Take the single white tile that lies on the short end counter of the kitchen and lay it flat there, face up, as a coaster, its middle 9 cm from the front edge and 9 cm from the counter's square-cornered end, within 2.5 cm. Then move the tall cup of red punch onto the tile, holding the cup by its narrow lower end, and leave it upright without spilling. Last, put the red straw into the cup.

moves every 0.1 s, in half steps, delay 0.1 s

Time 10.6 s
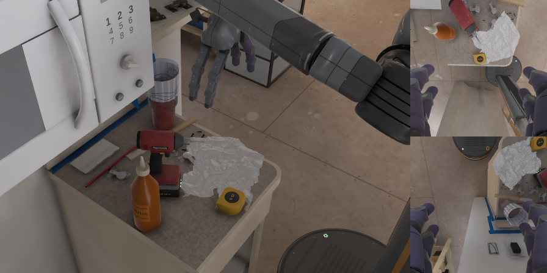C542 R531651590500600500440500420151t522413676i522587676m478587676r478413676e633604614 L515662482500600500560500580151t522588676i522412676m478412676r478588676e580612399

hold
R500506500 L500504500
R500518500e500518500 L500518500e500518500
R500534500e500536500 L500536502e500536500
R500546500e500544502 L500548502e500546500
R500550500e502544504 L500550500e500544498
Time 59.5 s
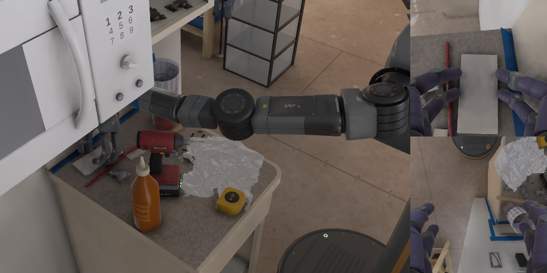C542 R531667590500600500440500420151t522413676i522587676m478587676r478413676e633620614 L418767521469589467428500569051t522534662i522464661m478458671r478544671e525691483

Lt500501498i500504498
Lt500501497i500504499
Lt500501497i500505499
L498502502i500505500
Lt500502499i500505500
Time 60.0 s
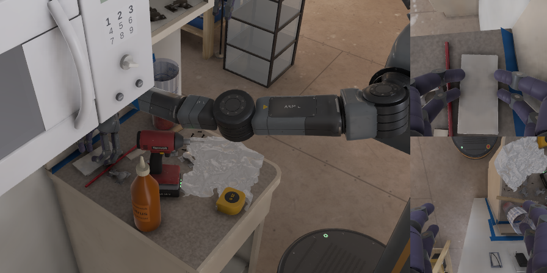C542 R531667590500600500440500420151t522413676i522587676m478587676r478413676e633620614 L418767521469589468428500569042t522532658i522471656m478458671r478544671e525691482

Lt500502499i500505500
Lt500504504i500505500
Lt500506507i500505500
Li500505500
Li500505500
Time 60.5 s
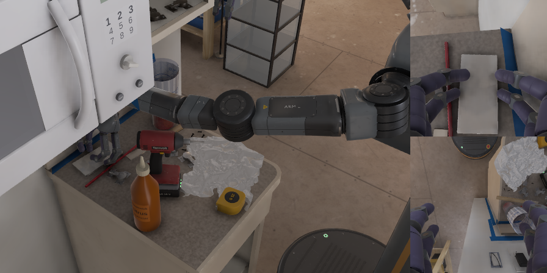C542 R531667590500600500440500420151t522413676i522587676m478587676r478413676e633620614 L418767521468589468428500569038t522534659i522477656m478457671r478544671e525691482

Li500505500m500501500
Li500505500
Li500505500
Li500505500
Li500505500
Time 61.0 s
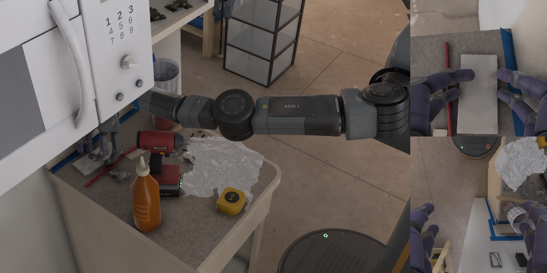C542 R531667590500600500440500420151t522413676i522587676m478587676r478413676e633620614 L418767521469589467428500569032t522537663i522485656m478457671r478544671e525691483

Li500505500
Li500505500
Li500501500m500502500r500498500
Lt500497499i500502498m500507499r500493499
Lt500496499i500502498m500509499r500491499
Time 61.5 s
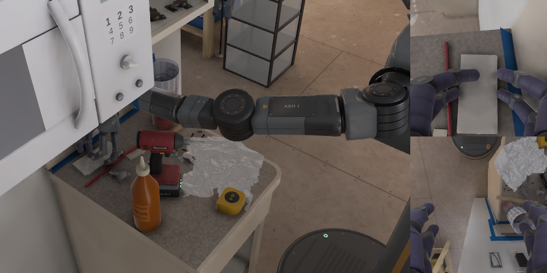C542 R531667590500600500440500420151t522413676i522587676m478587676r478413676e633620614 L418767521469589467428500569027t522538663i522492656m478457671r478543671e525691483

hold
Li500502499m500508499
Li500501499r500493499
hold
hold
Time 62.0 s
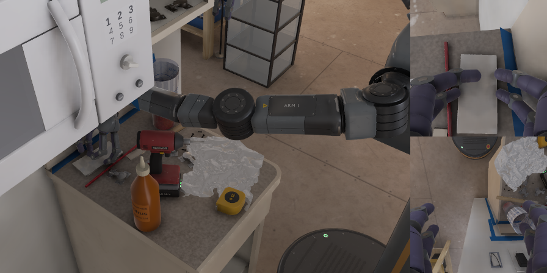C542 R531667590500600500440500420151t522413676i522587676m478587676r478413676e633620614 L417767521469589467428500569021t522534662i522494654m478458671r478542671e525690483

hold
Lt500499498i500501500m500508497r500492497
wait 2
Lt500499499i500501500m500508498r500494498
Lt500498499i500502499m500509497r500493498
Lt500498499i500503499m500510497r500491498
Lt500498499m500511497r500490498
Lt500498499i500503498m500512497r500489497
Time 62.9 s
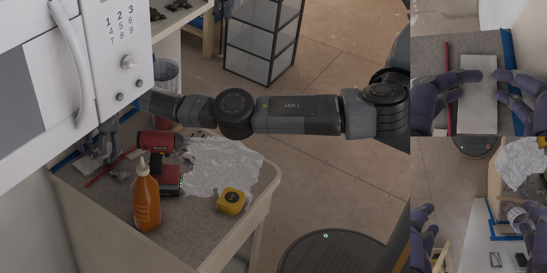C542 R531667590500600500440500420151t522413676i522587676m478587676r478413676e633620614 L417767521469589467428500569015t522531659i522497653m478460669r478539669e525690483

Lm500513496r500488497
Lt500498500i500502499m500515497r500487497
Lt500498500i500502499m500516496r500486497
Li500502498m500517495r500484496
Lt500498499i500502498m500518495
Lt500498499i500502499m500519495r500482495
hold
hold
Li500501500
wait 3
L500498500
L500494500
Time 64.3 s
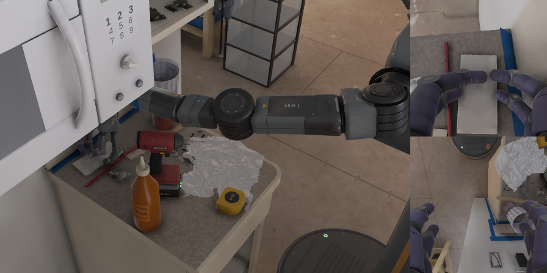C542 R531667590500600500440500420151t522413676i522587676m478587676r478413676e633620614 L417767521469589467428500569004t522526658i522503649m478460669r478539669e525690483

L500488500
L502484500
L502480500
L502476500
L500472500
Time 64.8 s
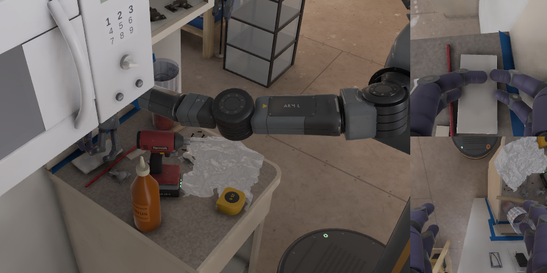C542 R531667590500600500440500420151t522413676i522587676m478587676r478413676e633620614 L417764521469589467428500569004t522526658i522503649m478460669r478539669e524690482

L500474500
L502484500
L502494500
hold
hold
hold
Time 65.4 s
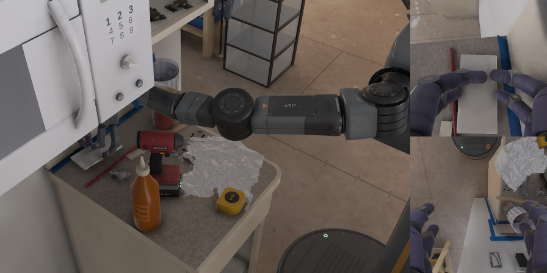C542 R531667590500600500440500420151t522413676i522587676m478587676r478413676e633620614 L417760521469589467428500569004t522526658i522503649m478460669r478539669e524688481

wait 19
L510480502500502500500
L522464504500506500500
L542462505500512500500
L562472505500516500500
L580482507500518500500e503498410
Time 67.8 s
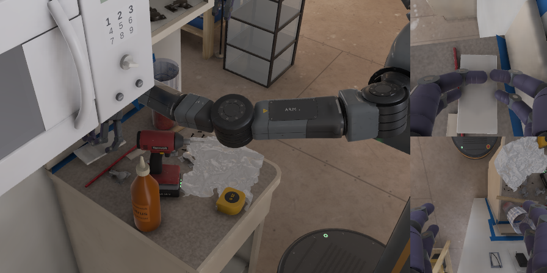C542 R531667590500600500440500420151t522413676i522587676m478587676r478413676e633620614 L422754522467589469431500573004t522526658i522503649m478460669r478539669e523688471

L592490509500520498500
L600496510500522498500
L602498510500522498500
L600498510500520498500
L600502510500518496500
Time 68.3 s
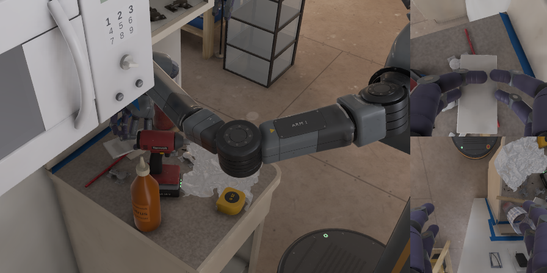C542 R531667590500600500440500420151t522413676i522587676m478587676r478413676e633620614 L446751524460588476447499585004t522526658i522503649m478460669r478539669e525688448

L600502510500518496500
L600500508500518498500
L600498508500514498500
L600496506498512498500
L600494504498510498500
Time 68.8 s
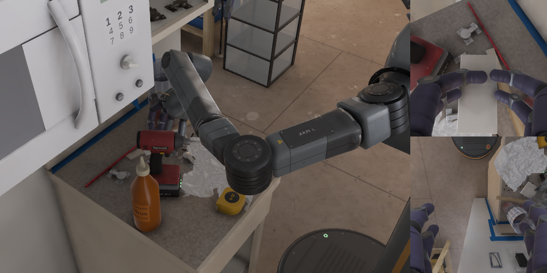C542 R531667590500600500440500420151t522413676i522587676m478587676r478413676e633620614 L473751527457589483462499593004t522526658i522503649m478460669r478539669e529688436

L598492502500508498500
L598490498500506498500
L598486494
L596484485
L594482475500498498500
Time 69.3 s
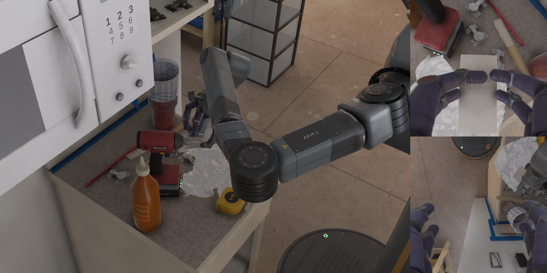C542 R531667590500600500440500420151t522413676i522587676m478587676r478413676e633620614 L500749527456589486469500595004t522526658i522503649m478460669r478539669e532687430

L583482457500494498500
L571484439498492498500
L553488423498490498500
L535492411500490498500
L517496406500490498500
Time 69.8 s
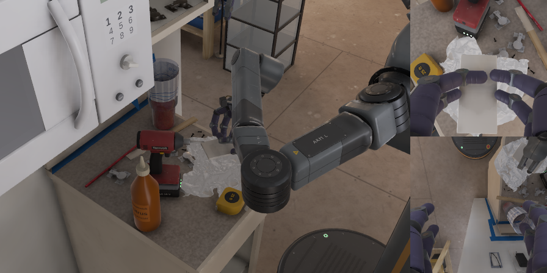C542 R531667590500600500440500420151t522413676i522587676m478587676r478413676e633620614 L521745513457589484465500594004t522526658i522503649m478460669r478539669e538682418

L507500402498490498500
L497502402498490500500
L491504404500492500500
L485504404500492498500
L479504404500492498500e603450448
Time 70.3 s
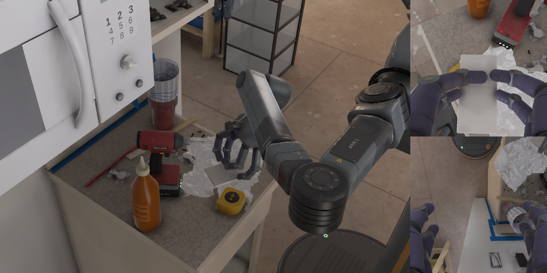C542 R531667590500600500440500420151t522413676i522587676m478587676r478413676e633620614 L523745487458589480457500590004t522526658i522503649m478460669r478539669e560668396

L475506406500492500500e599458458
L471506406500492500500e592462471
L465506409500490500500e576466483
L457508413500490500500e560474489
L445510427500488500500e526490496
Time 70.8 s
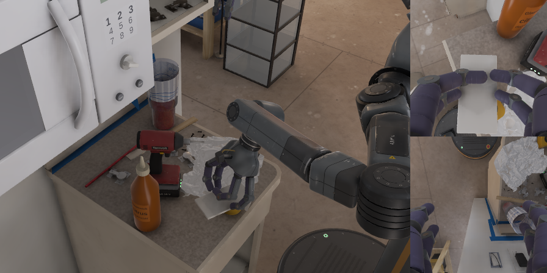C542 R531667590500600500440500420151t522413676i522587676m478587676r478413676e633620614 L515747461461589477450500587004t522526658i522503649m478460669r478539669e586656385

L431514441500486500500e490504502
L430530471498486500500
L440550501498486500500
L460558515500490500500
L478556514
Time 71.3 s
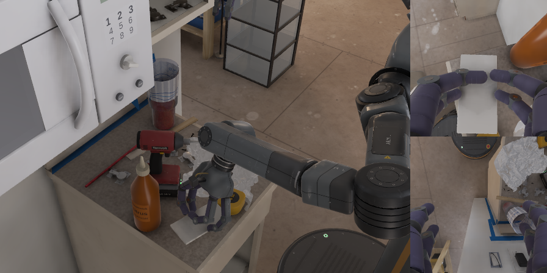C542 R531667590500600500440500420151t522413676i522587676m478587676r478413676e633620614 L498755448464589472439501580004t522526658i522503649m478460669r478539669e580658387

L494546508
L502534504500500502500
L502520502
L502510502
L500506502
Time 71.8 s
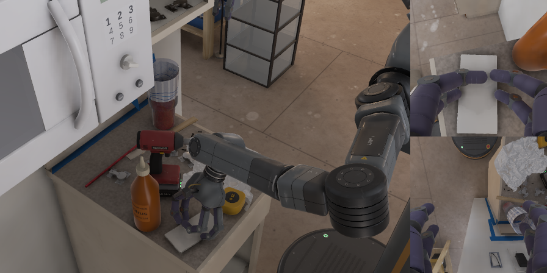C542 R531667590500600500440500420151t522413676i522587676m478587676r478413676e633620614 L495766450464589471438500578004t522526658i522503649m478460669r478539669e572661390

L500504502
hold
hold
hold
L500500500
hold
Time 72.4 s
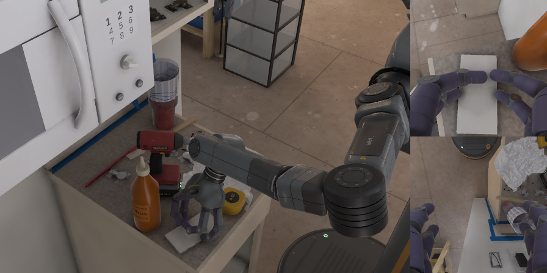C542 R531667590500600500440500420151t522413676i522587676m478587676r478413676e633620614 L495767450464589472438500578004t522526658i522503649m478460669r478539668e572661390

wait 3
Lt500501502i500497503m500518496r500484497
Lt500509510i500482515m500508502r500494502
Lt500520516i500457524m500494506r500507506
Lt500522514i500451521m500488506r500513506
Li500463512m500486506r500515506
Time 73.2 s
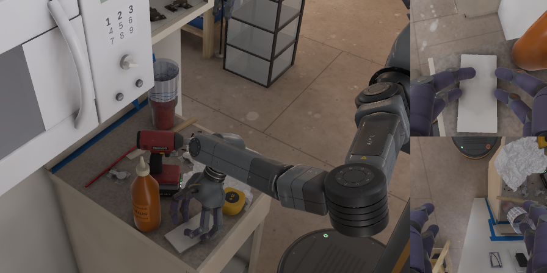C542 R531667590500600500440500420151t522413676i522587676m478587676r478413676e633620614 L495766450464589472438500578045t522540671i522476669m478459672r478541672e572661390

Li500481503m500488503
Lm500493502
Lt500502500i500498500
Lm500496500r500504500
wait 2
Lm500497500
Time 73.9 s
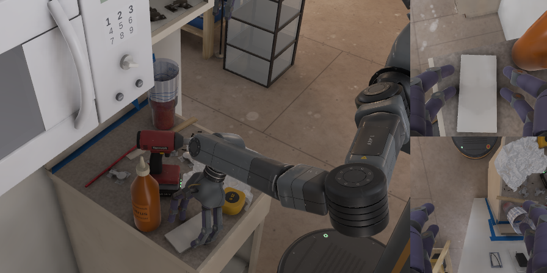C542 R531667590500600500440500420151t522413676i522587676m478587676r478413676e633620614 L495766450464589472438500578084t522552676i522448676m478447676r478552676e572661390

hold
Lm500498500
Lr500503500
L500502500t500508500i500492500m500490500r500512500
L500494500t500516500i500484500m500479499r500523499
L500480500t500515500i500484500m500477498r500525498
L502462500t500509500m500490499r500511499
L510448502m500501500r500499500
L524438506500502496500r500494501
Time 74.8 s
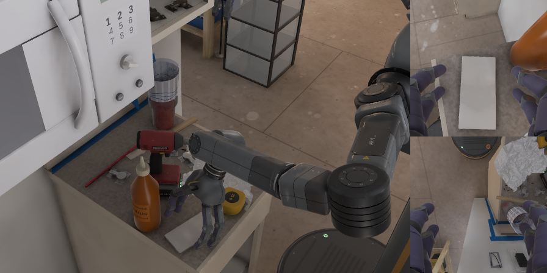C542 R531667590500600500440500420151t522413676i522587676m478587676r478413676e633620614 L495762450464589472438500578116t522568676i522432676m478426675r478575675e574660389

L546442511500504490500
L572456523498506484500
L589470535498506480500e516500492
L593480545500506478500r500499500
L589490557500508478500
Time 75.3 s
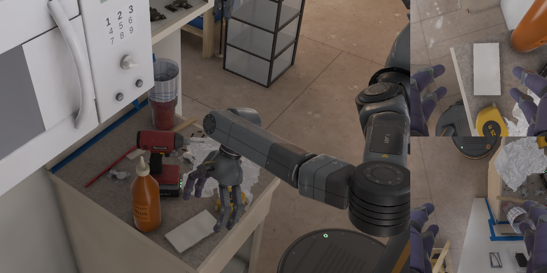C542 R531667590500600500440500420151t522413676i522587676m478587676r478413676e633620614 L511749455472592472442507581118t522568676i522431676m478430676r478570676e581657387

L579496571500510482500
L563498583500510488500
L541496595500510496500
L524496604500510502500
L510496606500508506500
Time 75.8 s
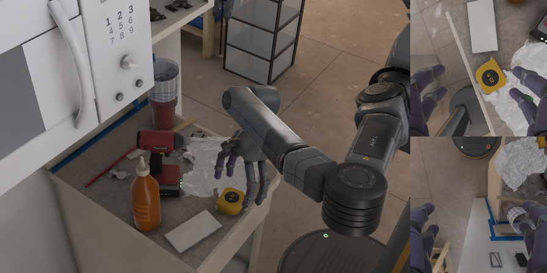C542 R531667590500600500440500420151t522413676i522587676m478587676r478413676e633620614 L529747472482595474450514585118t522568676i522431676m478430676r478569676e568663392

L498496604500508512500
L492494604498510516500
L488492604496510520500e408552603
L486490604496510524500e418534615
L482484614494512530500e418520633
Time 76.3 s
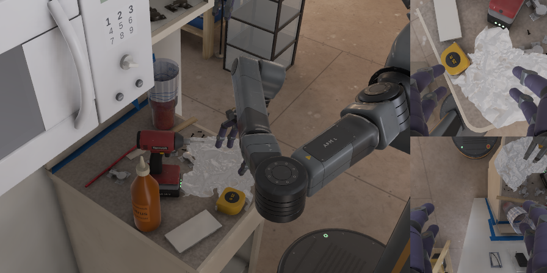C542 R531667590500600500440500420151t522413676i522587676m478587676r478413676e633620614 L529746503469592475456510589118t522568676i522431676m478430676r478569676e541680414

L486484614492512532500e430504645
L488486604490512532500e444478639
L487488598491512534500e458460639
L487490590491512534500e474444638
L489492584491512534500e486436636
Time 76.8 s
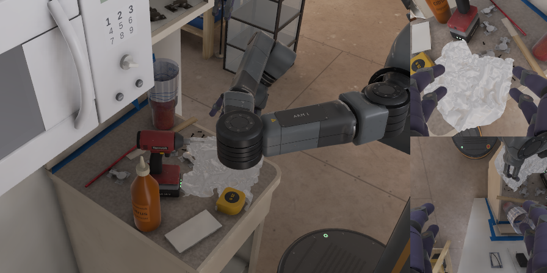C542 R531667591500600500440500420151t522413676i522587676m478587676r478413676e633620614 L524741532441576473464505593118t522568676i522431676m478430676r478569676e523679452

Re500500500 L487496580491514534500e500438626
L485504576493516534500e512442618
L483514570494516532500e522448610
L477520566496518532500e528454602
L469534560498522530500e533466595
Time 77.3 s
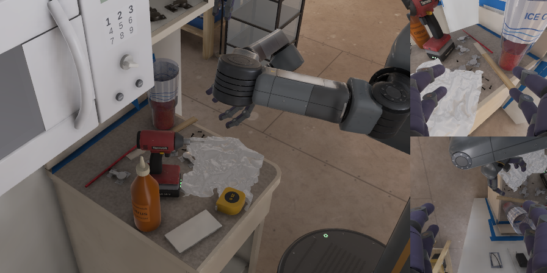C542 R531667590500600500440500420151t522413676i522587676m478587676r478413676e633620614 L518741554417551476474503596118t522568676i522431676m478430676r478569676e524662487

L457546553498524528500e529484576
L447552545500522524500e519510552
L440554531500518518500
L440548517502514512500
L448538507502510506500
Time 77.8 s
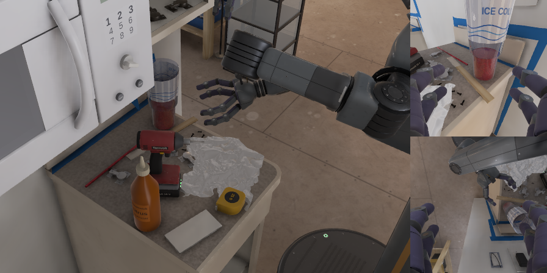C542 R531667590500600500440500420151t522413676i522587676m478587676r478413676e633620614 L505751568404527492491501600118t522568676i522431676m478430676r478569676e531661506

L462526501500506502500
L480512498
hold
hold
hold
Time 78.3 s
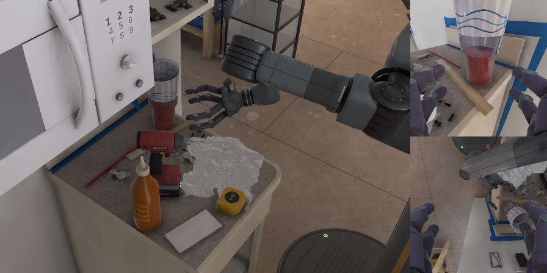C542 R531667590500600500440500420151t522413676i522587676m478587676r478413676e633620614 L496757569403524496496500600118t522568676i522431676m478430676r478569676e530664505

L492504498t500496500i500504500m500506500r500495500
L482506500
L476506500t500496500i500504500m500506500r500495500
L470508500i500505500m500506500r500495500
L464508499t500498500r500495500
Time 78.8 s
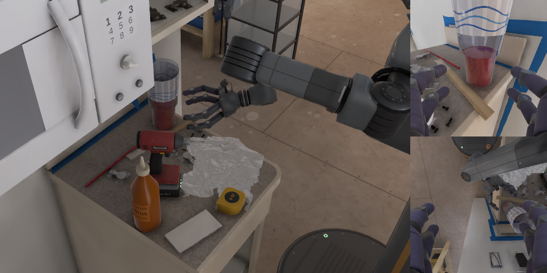C542 R531667590500600500440500420151t522413676i522587676m478587676r478413676e633620614 L493758570403524496496500600111t522565676i522435676m478436676r478565676e530664505

L460508499t500498500i500505500
L456508499t500497500i500503500
L454508499t500497500
L458504499t500496500i500508500m500509500r500491500
L464502499t500498500i500501500m500501500r500499500
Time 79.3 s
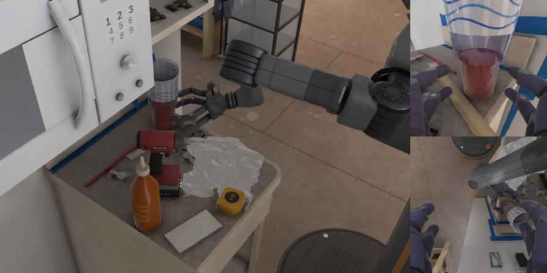C542 R531667590500600500440500420151t522413676i522587676m478587676r478413676e633620614 L482760569403524496496500600102t522561676i522440676m478440676r478560676e529665502

L470502498i500499500m500499500
L474502498
L480500500
L484498500
hold
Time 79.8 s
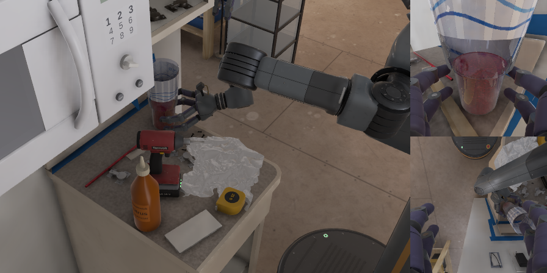C542 R531667590500600500440500420151t522413676i522587676m478587676r478413676e633620614 L474761569403524496496500600099t522559676i522441676m478441676r478559676e528666501

hold
L502500500
hold
Lt500496500i500504500m500505500r500496500
L500500500t500495500i500505500m500506500r500495500
Lr500495500
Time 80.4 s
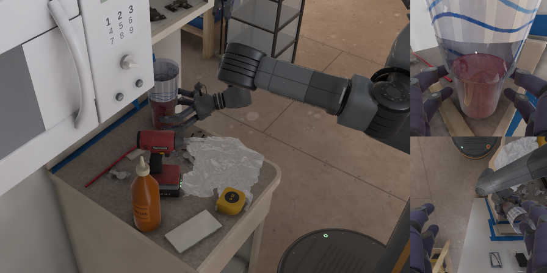C542 R531667590500600500440500420151t522413676i522587676m478587676r478413676e633620614 L472761569403524496496500600096t522557676i522443676m478443676r478557676e528666500

Lt500497500i500505500m500505500r500495500
Li500505500m500505500r500495500
Lt500497500i500505500m500505500r500495500
Lt500496500i500505500m500505500r500495500
Lt500495500i500505500m500505499r500495500
